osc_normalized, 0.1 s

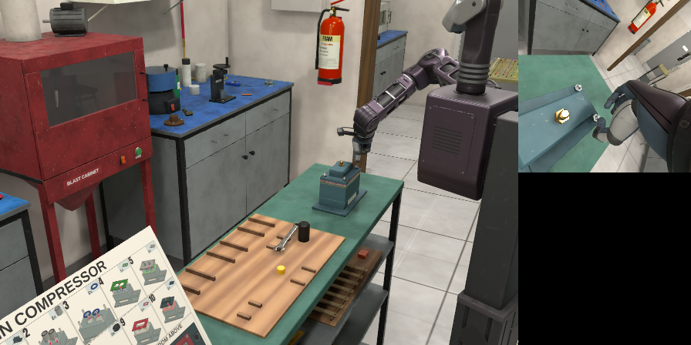R 495 -217 139, -1 0 -100, 66 -75 -1, 10, tips 14 23 90, 14 56 91, 5 37 62, -8 34 55, -18 33 50. Base. Camera -451 1106 775, 67 -63 -39, -68 -73 0

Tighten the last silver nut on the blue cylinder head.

[0.012, 0.062, 0.029, -0.013, 0.019, 0.096, 0.73, 0.000, 0.000, 0.000, 0.000, 0.000, 0.000, 0.000, 0.000, 0.000, 0.000, 0.000, 0.000, 0.000, 0.000, 0.000, 0.000, 0.000, 0.000]
